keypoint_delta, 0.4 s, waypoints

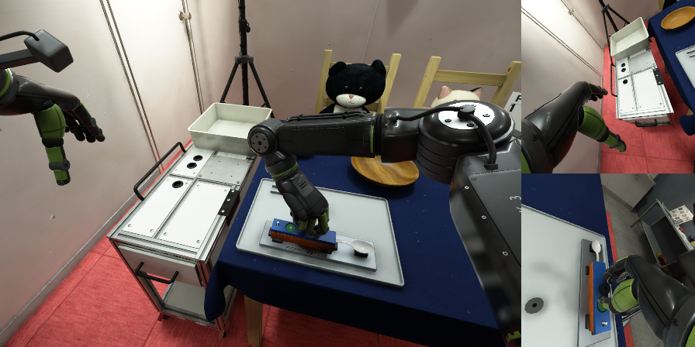R 104 440 352, 1 100 0, 74 -1 -68, 31, tips 15 24 124, 24 70 125, 6 70 125, -10 40 66, -22 39 60. L -292 223 321, 0 100 0, 12 0 -99, 96, tips 15 12 123, 21 -106 124, 4 -106 125, -13 -107 122, -28 -104 102. Base. Camera 518, 0 63 77, 100 0 0

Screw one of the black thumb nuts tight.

R500500499507500493491500508t500506500i500493500m500493500r500500500l501500499 L500500500500500500500499500 B500500500
